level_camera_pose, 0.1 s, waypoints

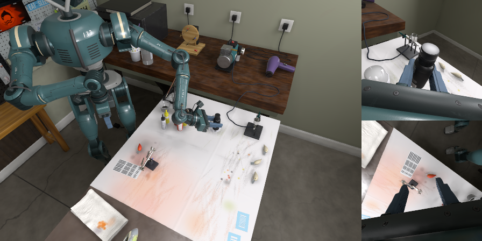R -323 673 643, 0 100 0, -35 0 94, 59. L 176 785 726, 93 34 14, 15 0 -99, 29. Camera 1723, -1 73 69, 100 2 0
R419668411500600500465500594059 L544696431593534514515500401029

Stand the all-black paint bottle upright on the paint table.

L551696433592534521522499402023
